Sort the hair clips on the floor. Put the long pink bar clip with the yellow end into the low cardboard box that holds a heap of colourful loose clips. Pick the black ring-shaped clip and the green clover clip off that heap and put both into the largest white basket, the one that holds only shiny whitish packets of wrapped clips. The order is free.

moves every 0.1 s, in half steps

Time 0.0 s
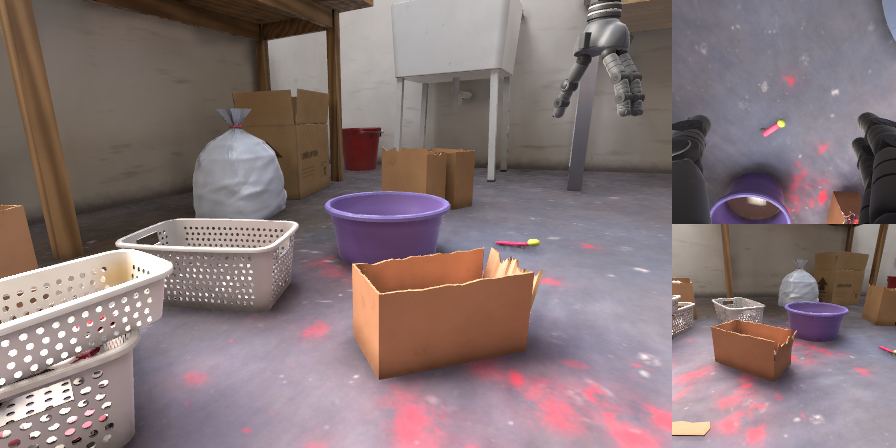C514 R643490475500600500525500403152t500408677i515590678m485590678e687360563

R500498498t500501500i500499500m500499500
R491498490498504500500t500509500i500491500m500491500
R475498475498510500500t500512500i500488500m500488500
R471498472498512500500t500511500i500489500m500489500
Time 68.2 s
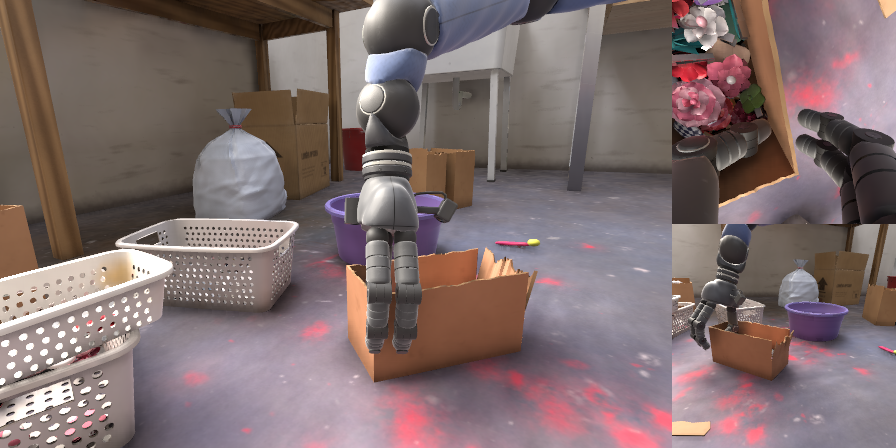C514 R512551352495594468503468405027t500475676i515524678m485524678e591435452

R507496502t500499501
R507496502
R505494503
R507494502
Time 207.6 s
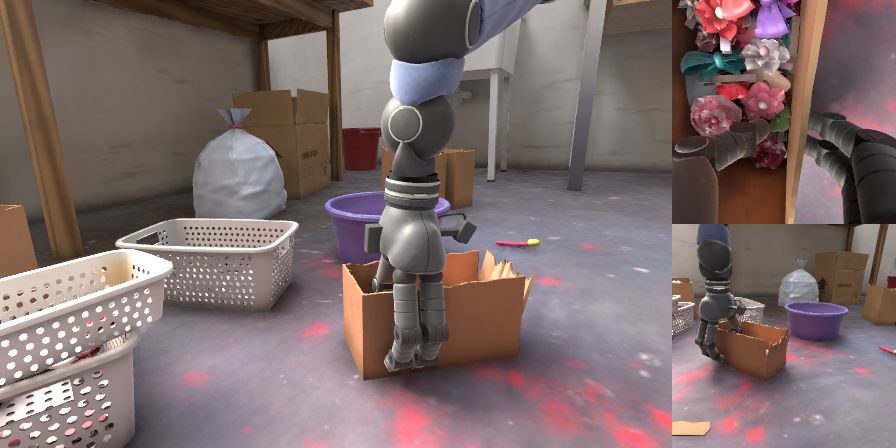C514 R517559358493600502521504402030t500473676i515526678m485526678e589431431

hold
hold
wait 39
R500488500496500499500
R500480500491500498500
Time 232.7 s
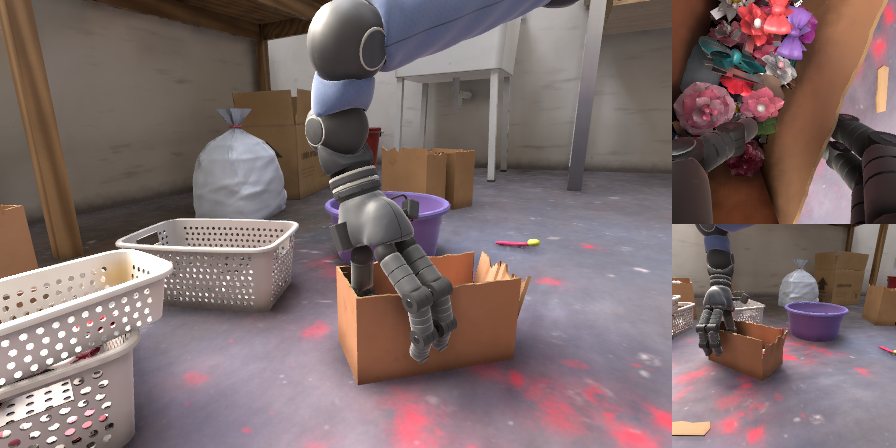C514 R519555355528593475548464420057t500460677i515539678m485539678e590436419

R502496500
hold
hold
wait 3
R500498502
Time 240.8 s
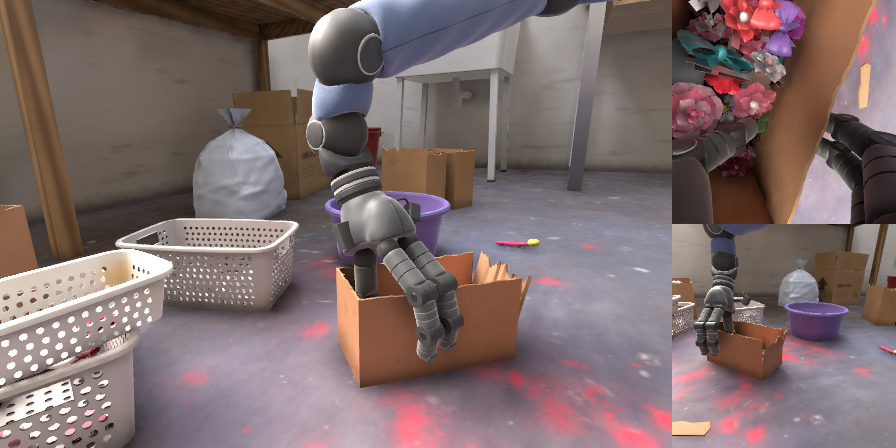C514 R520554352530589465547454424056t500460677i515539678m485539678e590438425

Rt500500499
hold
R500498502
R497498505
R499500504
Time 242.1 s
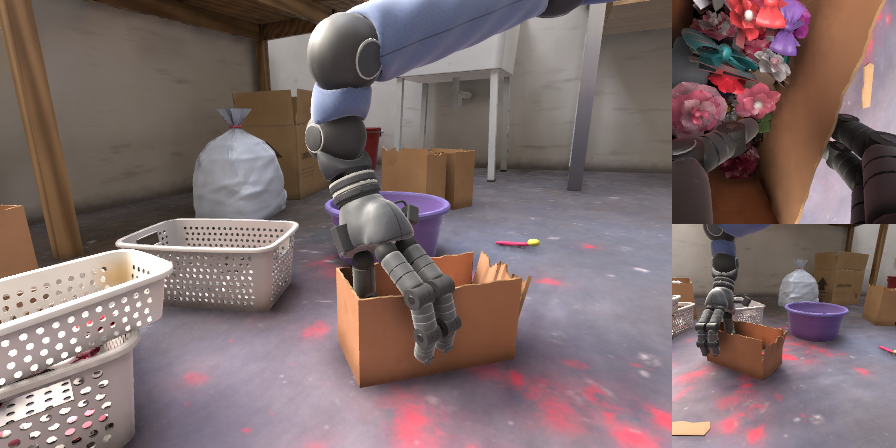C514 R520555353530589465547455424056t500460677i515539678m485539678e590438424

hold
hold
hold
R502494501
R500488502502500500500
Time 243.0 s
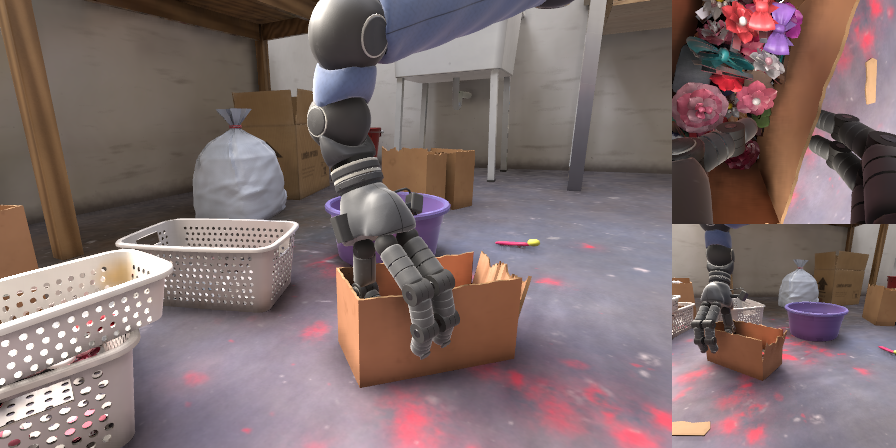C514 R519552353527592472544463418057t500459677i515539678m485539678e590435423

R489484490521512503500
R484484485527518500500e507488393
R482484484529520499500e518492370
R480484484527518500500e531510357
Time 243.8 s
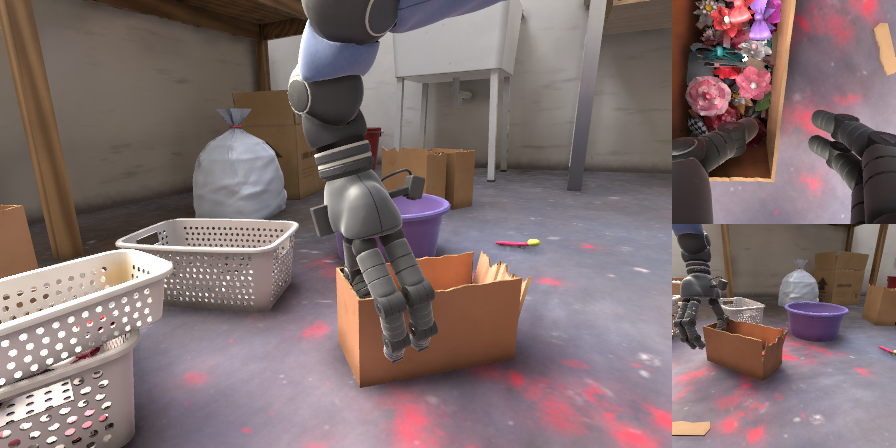C514 R513549350524597491529484406056t500460677i515539678m485539678e594433393

hold
R502496501
R504496501
hold
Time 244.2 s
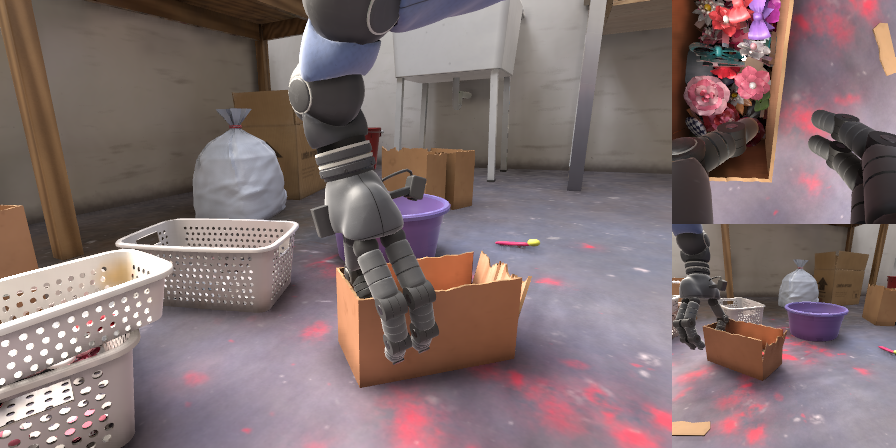C514 R513549349524597491529485406056t500460677i515539678m485539678e594433393

hold
R510508506497498503500
R509504504492498510500
R503494503489498515500
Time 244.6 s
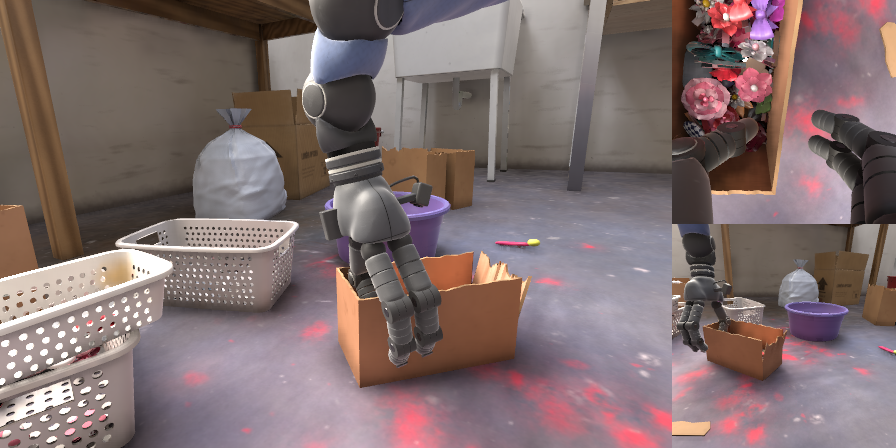C514 R514550350519598488531483406056t500460677i515539678m485539678e591431405

R502488500487496515500
R504496501484494518500
R505498505481494523500
R507500504479494526500
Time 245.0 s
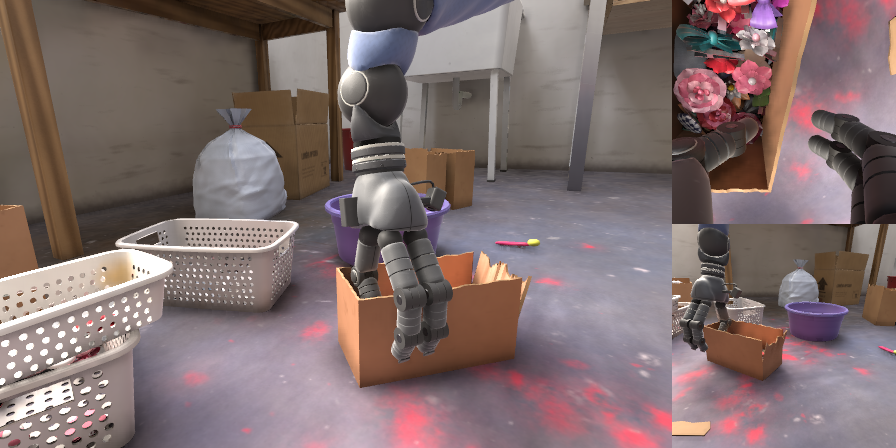C514 R515549350504597478539478410056t500460677i515539678m485539678e589428433

R509500502481494523500
R505498503487496513500
hold
R500500502
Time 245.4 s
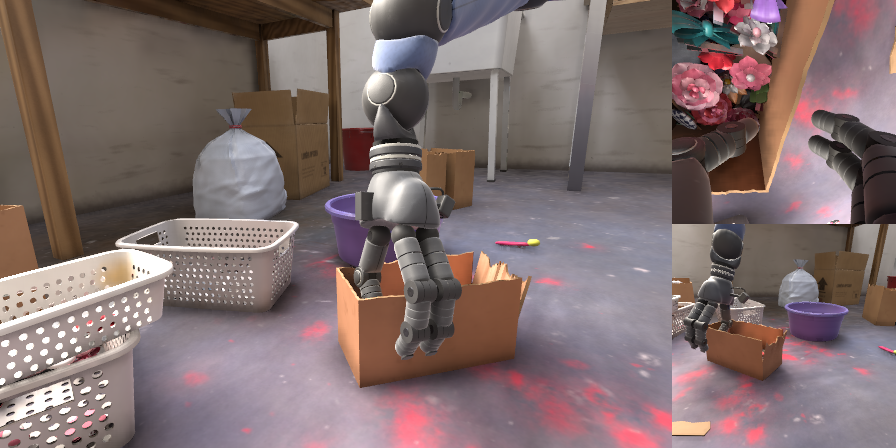C514 R515549350497596471543475413056t500460677i515539678m485539678e590430448

hold
hold
R502496500
R500496500500500502500
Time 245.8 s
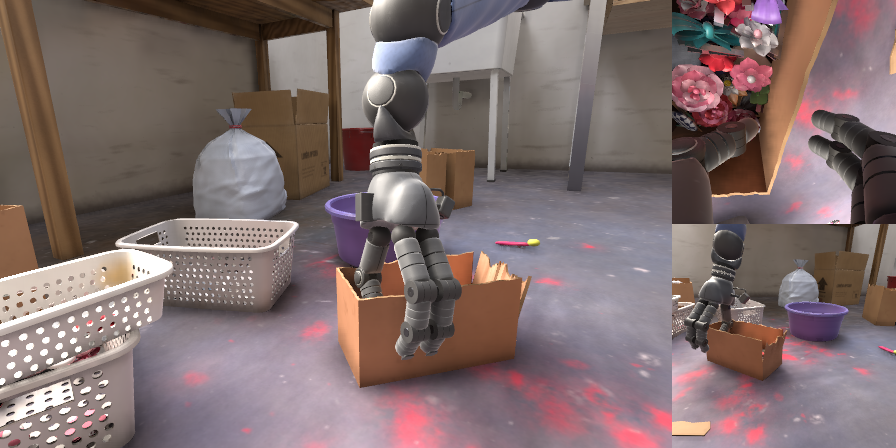C514 R515550350497596471543475413056t500460677i515539678m485539678e590430448

hold
hold
R500498500
R506502501507502502500
R513508503514504505500
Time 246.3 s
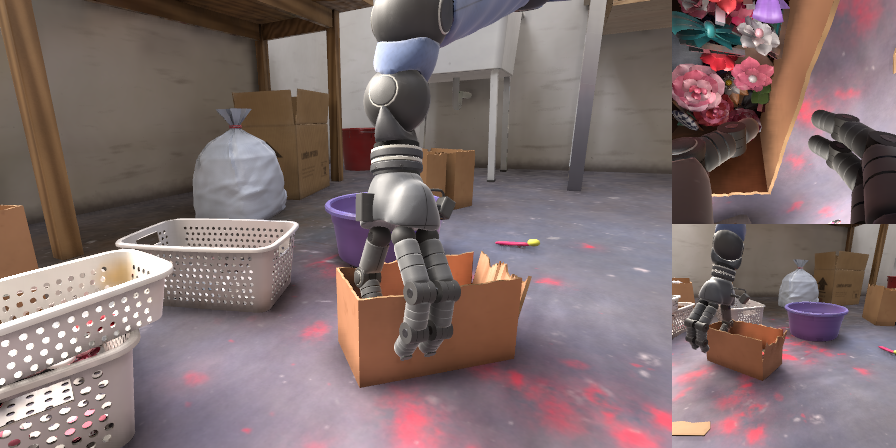C514 R516550350495596473542477412056t500461677i515539678m485539678e590430448

R518510506516504508500t500499500
R516512506516506508500
R513512503516506508500
R511516502516506508500
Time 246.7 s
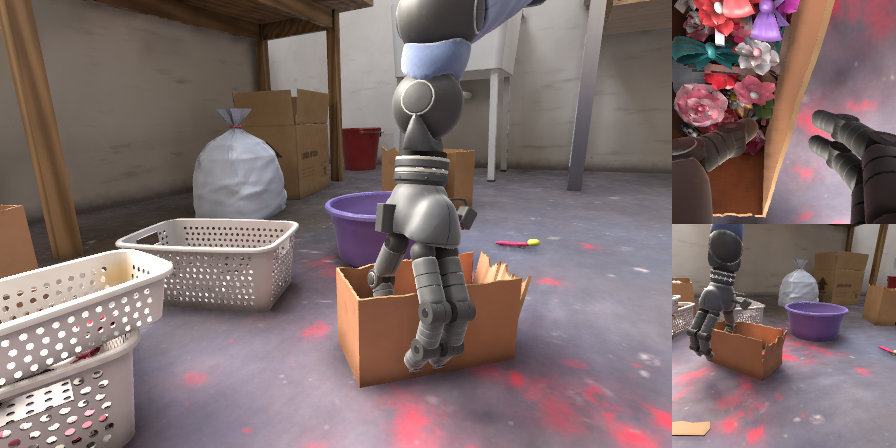C514 R519554351489598485540490409056t500460677i515539678m485539678e590429445

R504516501
R502512500504500501500
R502506500
hold
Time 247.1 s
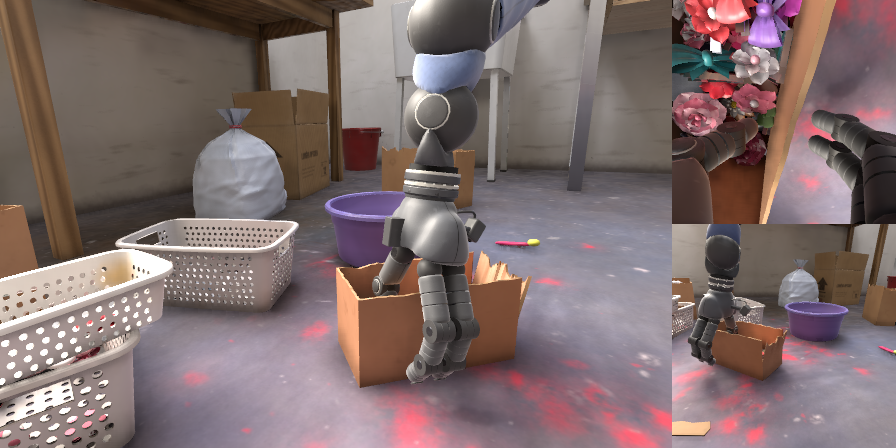C514 R519557351487599490539496408056t500460677i515539678m485539678e590430442

hold
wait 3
R499496502
R499496504
R500496502
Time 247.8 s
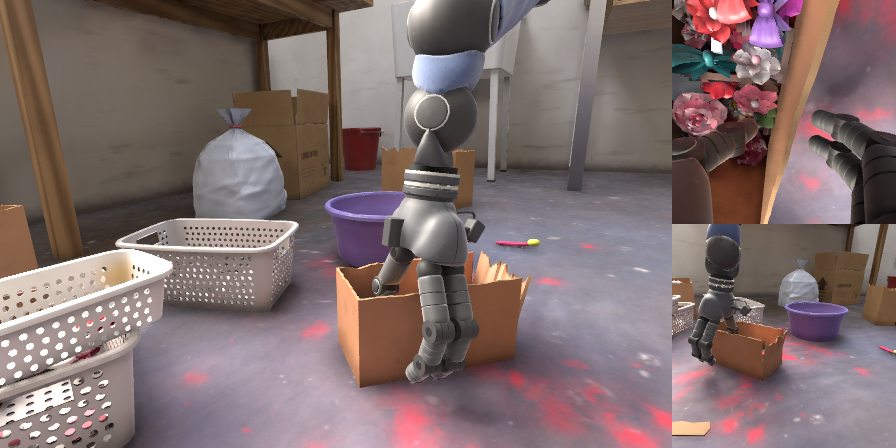C514 R519557352487599490539496408056t500460677i515539678m485539678e590430442

hold
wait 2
R500498500
R500500500
hold
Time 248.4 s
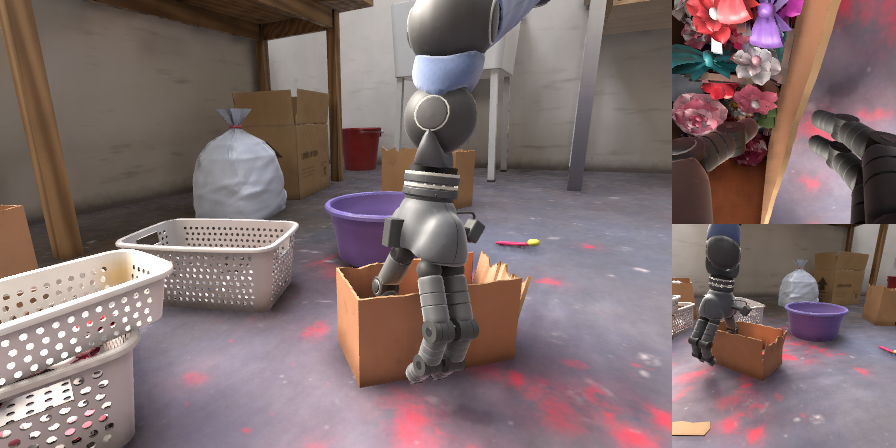C514 R519557352487599490539496408056t500460677i515539678m485539678e590430442

R500500500
R500502500
hold
R500500500
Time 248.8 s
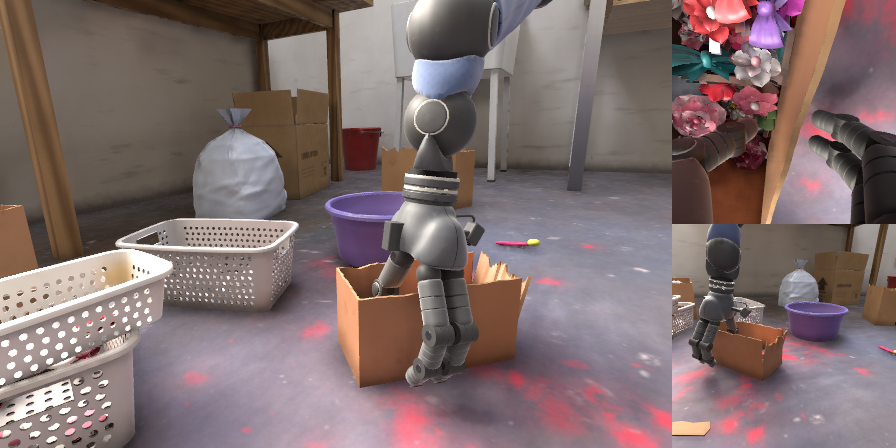C514 R519558352487599490539496408056t500460677i515539678m485539678e590431442

R500500500
hold
hold
hold
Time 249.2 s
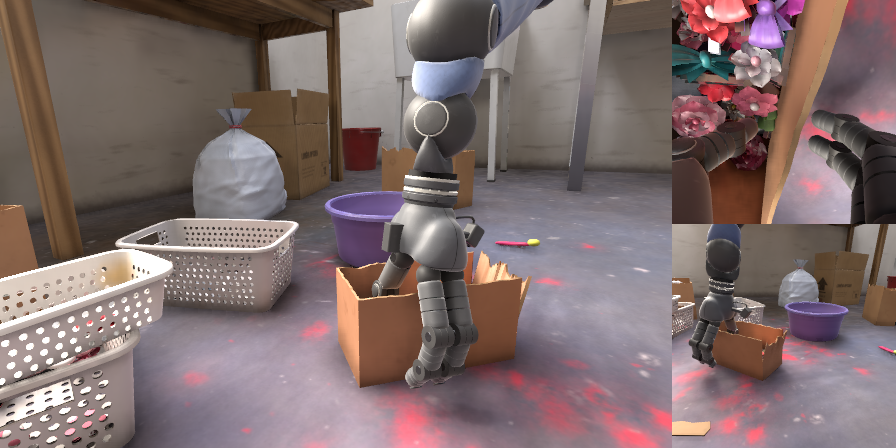C514 R519558352487599490539496408056t500460677i515539678m485539678e590431441

hold
R498496499
hold
R498498499
hold
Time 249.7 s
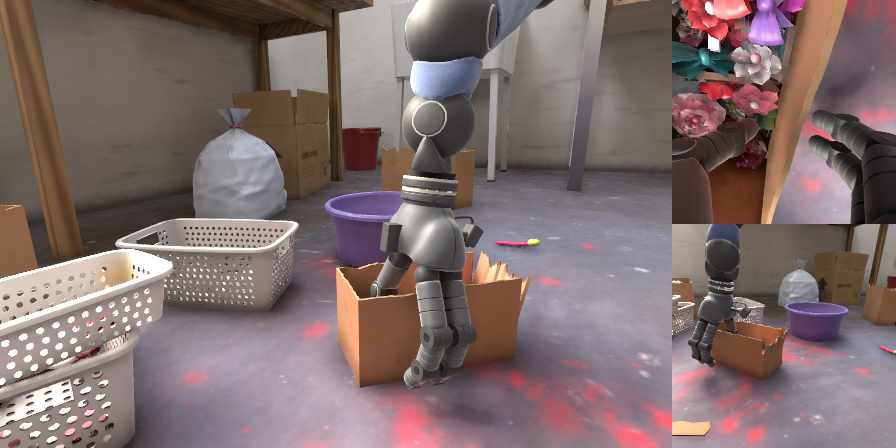C514 R519559352487599490539496408056t500460677i515539678m485539678e590431441

R500496498
hold
hold
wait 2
R498498500
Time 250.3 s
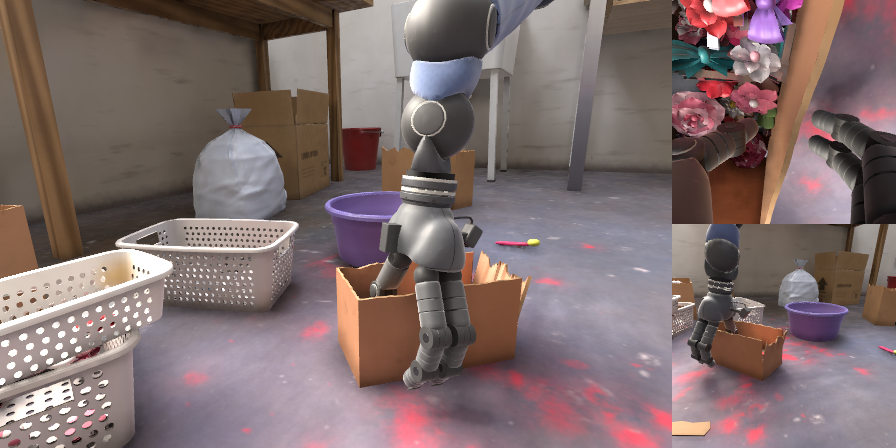C514 R519558352487599490539496408056t500460677i515539678m485539678e590431441

R498498499
R498498499
hold
R498498500
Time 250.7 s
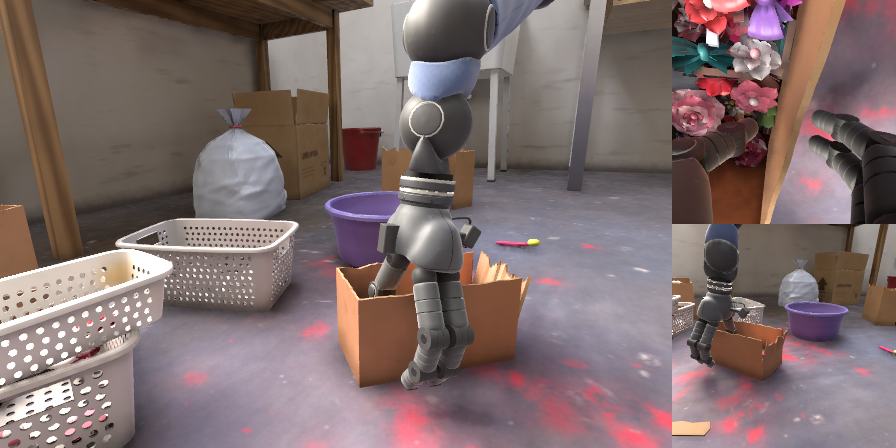C514 R518559351487599490539496408056t500460677i515539678m485539678e590431440

hold
hold
Rt500499500
R500494500
R500484500
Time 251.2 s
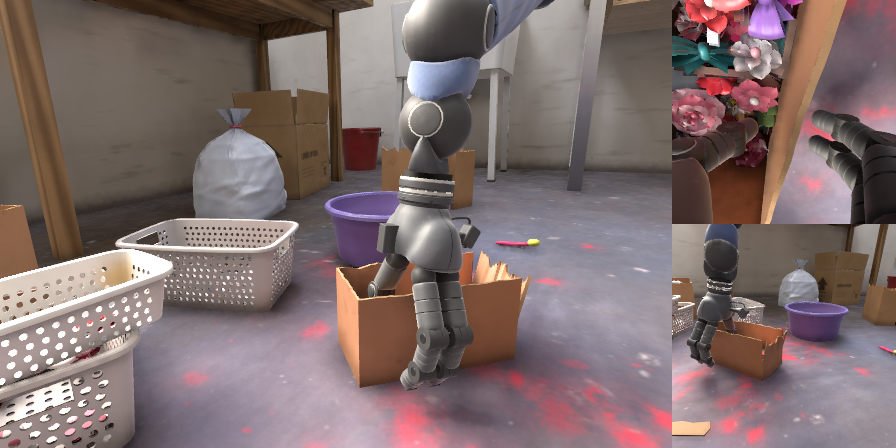C514 R518558351487599490539496408056t500460677i515539678m485539678e590431440

R500470502
R500458502501500498500
R500452500
R498438499503500495500
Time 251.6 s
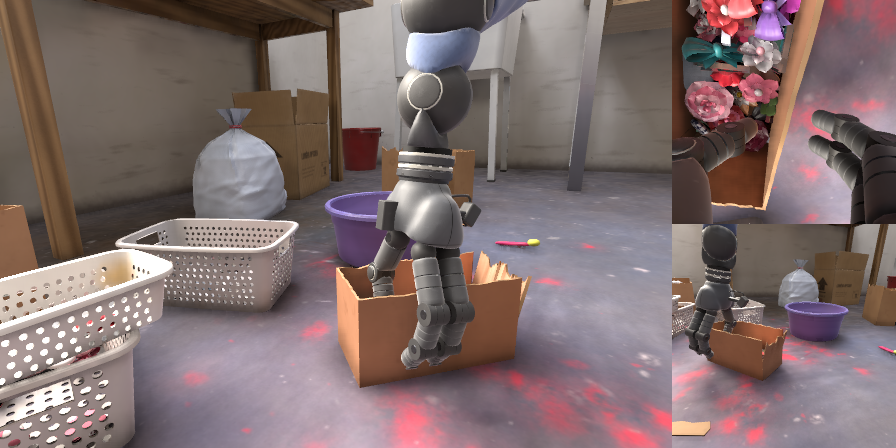C514 R518551351488599490539496408057t500460677i515539678m485539678e589427441

R499426502504500493500
R498420500504500493500e495454479
R498422499507500494500
R500436498505500495500
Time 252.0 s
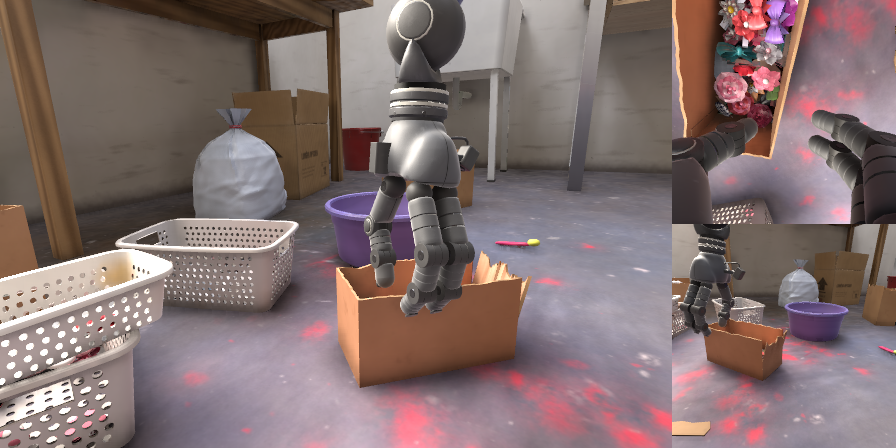C514 R517534352492599493538497408057t500460677i515539678m485539678e589417439

R502452500503500495500
R498474500
R500488498
hold
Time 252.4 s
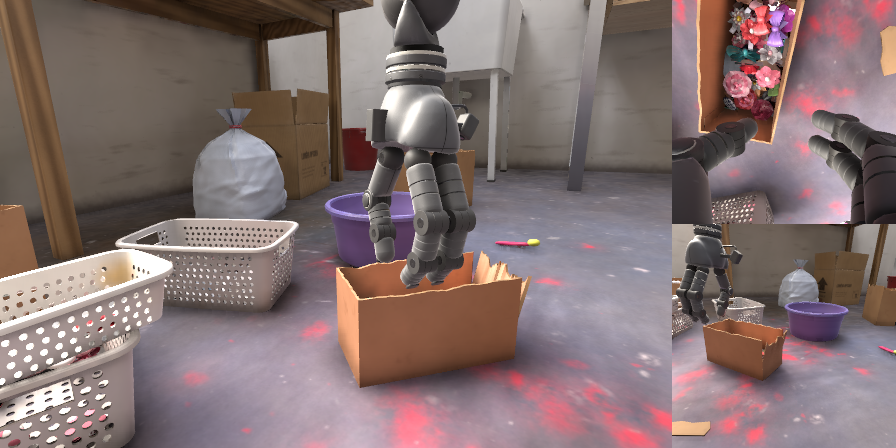C514 R517528352494600495538497408057t500460677i515539678m485539678e589414437

hold
Rt500501500
Rt500512503i500496504m500496504
Rt500540503i500486509m500486509
Rt500564495i500479510m500479510
Rt500573481i500475507m500475507
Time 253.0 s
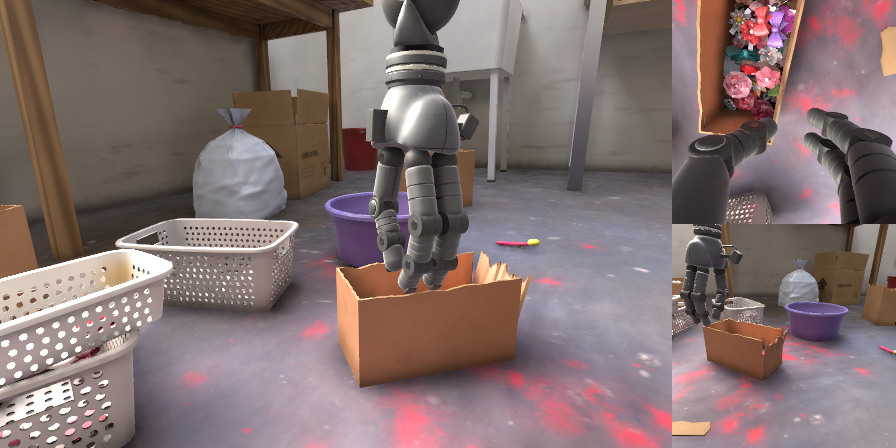C514 R517528352494600495538497408016t500492681i515531687m485531687e589414437

Rt500553479i500482502m500482502
Rt500529484i500488500
hold
Rt500513491i500482494m500483494
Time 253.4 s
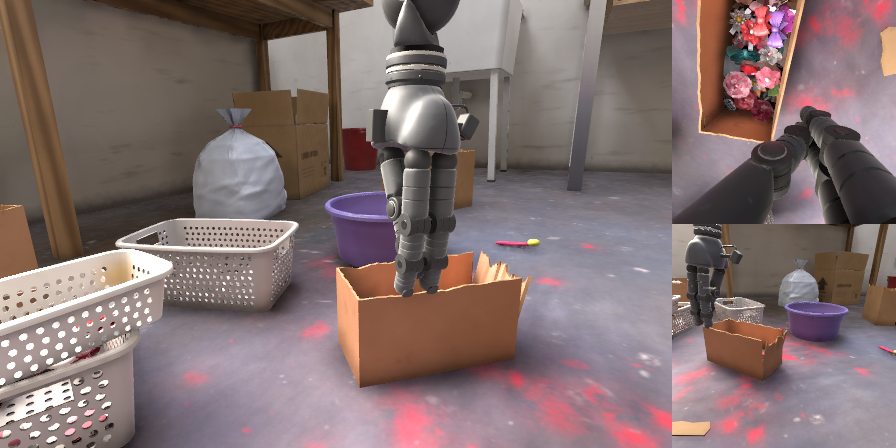C514 R518528352494600495538497408000t500522676i515528691m485527691e589414437

Rt500500497i500479479m500480479
Rt500488499i500483456m500484456
Rt500478500i500488447m500490447
Rt500477502i500490454m500493459
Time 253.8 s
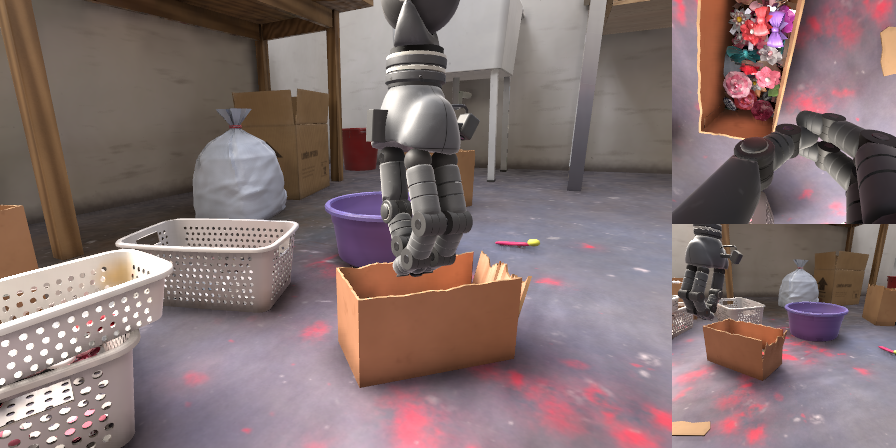C514 R518528352494600495538497408000t500525666i515521665m485522664e589414437

Rt500475509i500495473m500495474
Rt500476515i500496483m500495482
Rt500474518i500496486
Rt500477517i500496487m500496486
Rt500473520i500497487m500497488
Rt500477518i500498488m500498488
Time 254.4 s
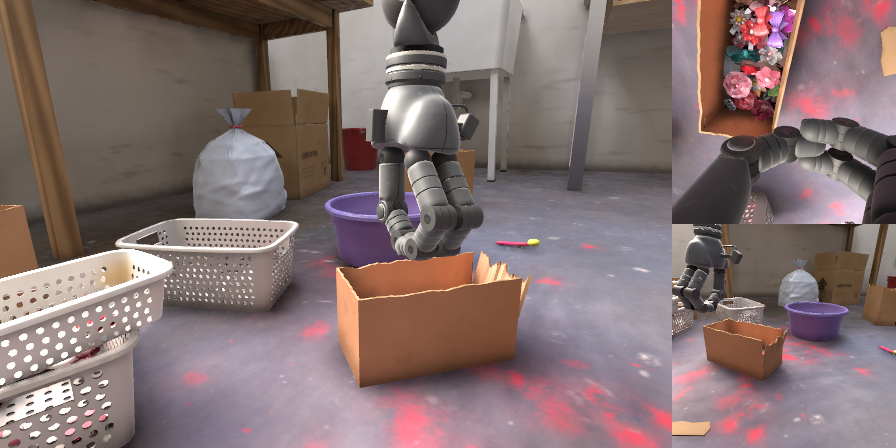C514 R517528352494600495538497408000t500527652i515524649m485525649e589414437

Rt500474519i500499488
Rt500476519i500499489m500498489
Rt500473521
Rt500474520m500498490
Rt500472521i500499489m500498489
Rt500475520
Rt500475521
Rt500469525m500499490
Rt500472522m500498489
Rt500474522m500499490
Rt500472522m500498489
Rt500475521m500499489
Rt500473523i500499489m500498489
Rt500475521i500498489
Rt500469525i500499489m500498489
Rt500469525i500498489m500497489
Rt500471523i500499489
Rt500469525i500498489m500498489
Rt500468525i500499489m500497489
Ri500498489
Ri500499489
Ri500498489
Ri500499489m500498489
Ri500498489m500497489
Rt500473522i500498490m500498490
Rt500459530i500504503m500504503
Rt500429536i500526524m500525524
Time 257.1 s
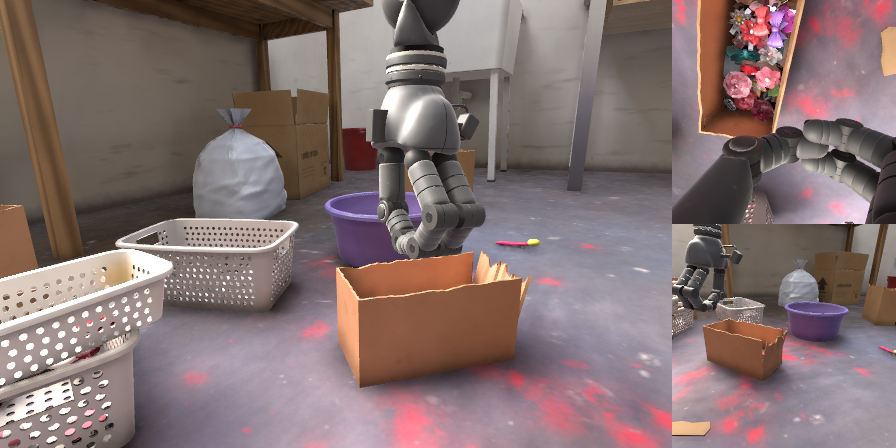C514 R517528352494600495538497408000t500528651i515525649m485527649e589414437

Rt500394533i500556531m500555531
Rt500389523i500568524m500567524
Rt500420499i500553508m500552508
Rt500465488i500521498m500521498
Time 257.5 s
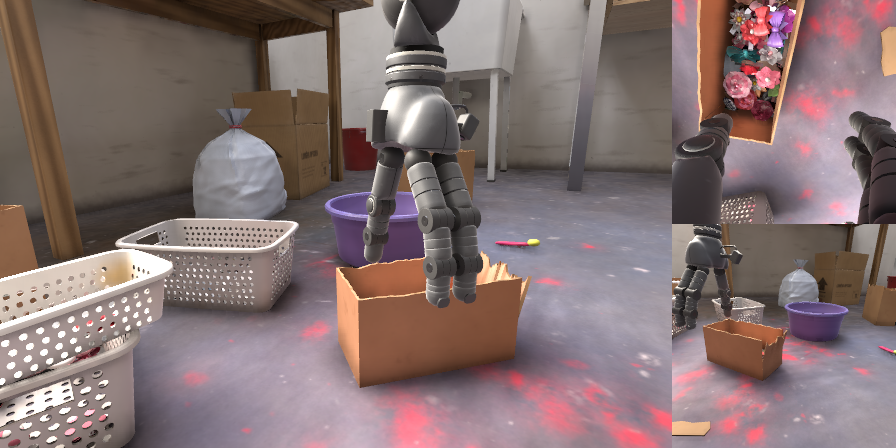C514 R518528352494600495538497408143t500422683i515587680m485587679e589414437

Rt500483492i500507498m500507498
Rt500490496i500504499m500503499
Rt500502499i500496499m500495499
Rt500512501i500487500m500487500
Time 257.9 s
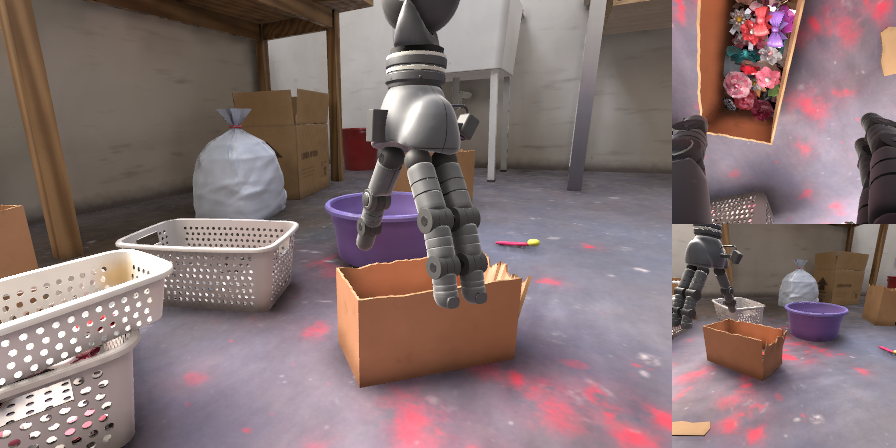C514 R518528352494600495538497408152t500406676i515592678m485592678e589414437

Rm500488500
Rt500509499i500490499m500490499
Rt500507499i500490499m500489499
Rt500507499i500489500m500489500
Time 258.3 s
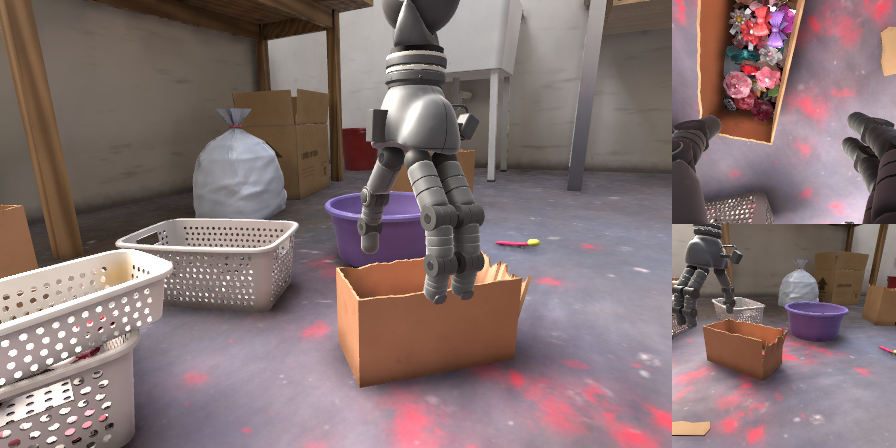C514 R517528352494600495538497408134t500420677i515577678m485576678e589414437

Rt500506500i500488500m500488500
Rt500507500i500488501m500488501
Rt500507500i500494500m500494500
Rt500508500i500495500m500495500
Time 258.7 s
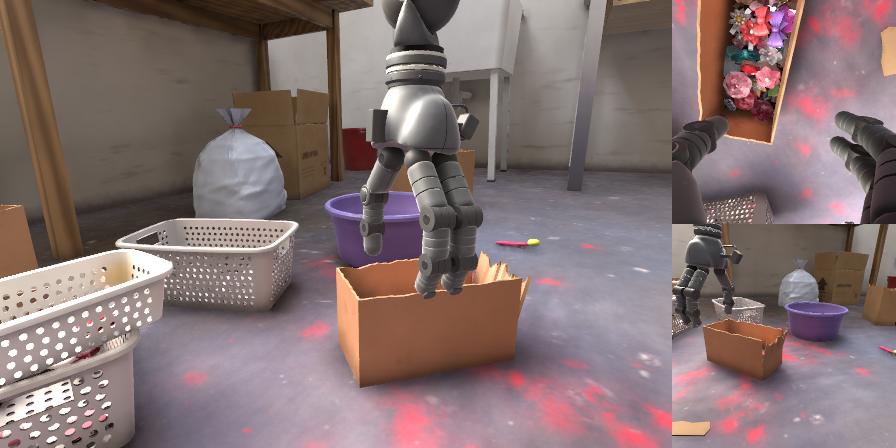C514 R517528352494600495538497408112t500429677i515563678m485563678e589414437

Rt500508500
Rt500498500i500498500m500497500
Rt500501500i500494500m500495500
Rt500503500i500499500m500499500
